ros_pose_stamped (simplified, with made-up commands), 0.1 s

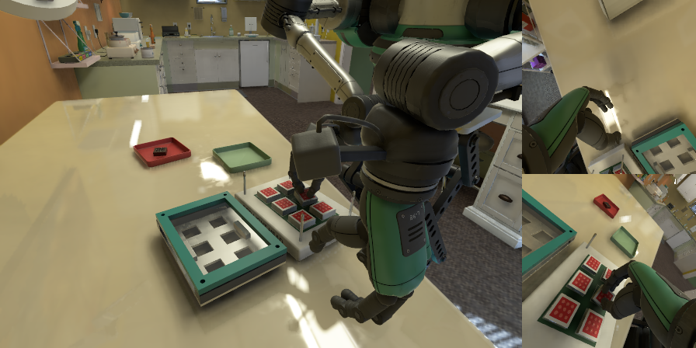R 397 -6 58, 1 0 -100, 0 -100 0, 12, tips 13 31 123, 22 51 120, 6 65 125, -10 41 62, -21 39 56. L 575 225 125, -3 -63 -77, -2 -77 63, 48, tips 15 -15 124, 23 -78 125, 7 -79 125, -10 -40 66, -21 -39 59. Base. Camera 780 372 380, -51 -72 -47, -82 58 1
right_pose: {position: {x: 0.3966, y: -0.0064, z: 0.0575}, orientation: {x: 1.000, y: 0.002, z: 0.005, w: 0.002}}
right_gripper: {position: 0.0116}
right_thumb: {thumb_x: 0.0134, thumb_y: 0.0309, thumb_z: 0.1231}
right_index: {index_x: 0.0222, index_y: 0.0505, index_z: 0.1200}
right_middle: {middle_x: 0.0059, middle_y: 0.0646, middle_z: 0.1253}
right_ring: {ring_x: -0.0099, ring_y: 0.0409, ring_z: 0.0623}
right_little: {little_x: -0.0211, little_y: 0.0395, little_z: 0.0565}
left_pose: {position: {x: 0.5751, y: 0.2247, z: 0.1248}, orientation: {x: 0.942, y: -0.013, z: -0.009, w: 0.336}}
left_gripper: {position: 0.0485}
left_thumb: {thumb_x: 0.0150, thumb_y: -0.0151, thumb_z: 0.1241}
left_index: {index_x: 0.0235, index_y: -0.0785, index_z: 0.1252}
left_middle: {middle_x: 0.0067, middle_y: -0.0787, middle_z: 0.1253}
left_ring: {ring_x: -0.0096, ring_y: -0.0399, ring_z: 0.0664}
left_little: {little_x: -0.0210, little_y: -0.0393, little_z: 0.0594}
base: {forward: 0.0000, left: 0.0000, turn_left: 0.000}

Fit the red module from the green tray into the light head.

right_pose: {position: {x: 0.3965, y: -0.0053, z: 0.0482}, orientation: {x: 1.000, y: 0.003, z: 0.000, w: -0.001}}
right_gripper: {position: 0.0075}
right_thumb: {thumb_x: 0.0154, thumb_y: 0.0360, thumb_z: 0.1221}
right_index: {index_x: 0.0232, index_y: 0.0565, index_z: 0.1240}
right_middle: {middle_x: 0.0059, middle_y: 0.0576, middle_z: 0.1233}
right_ring: {ring_x: -0.0100, ring_y: 0.0411, ring_z: 0.0617}
right_little: {little_x: -0.0207, little_y: 0.0395, little_z: 0.0566}
left_pose: {position: {x: 0.5770, y: 0.2249, z: 0.1238}, orientation: {x: 0.941, y: -0.013, z: -0.010, w: 0.337}}
left_gripper: {position: 0.0487}
left_thumb: {thumb_x: 0.0143, thumb_y: -0.0143, thumb_z: 0.1241}
left_index: {index_x: 0.0235, index_y: -0.0786, index_z: 0.1252}
left_middle: {middle_x: 0.0066, middle_y: -0.0792, middle_z: 0.1253}
left_ring: {ring_x: -0.0099, ring_y: -0.0397, ring_z: 0.0658}
left_little: {little_x: -0.0208, little_y: -0.0393, little_z: 0.0595}
base: {forward: -0.0001, left: 0.0001, turn_left: 0.000}
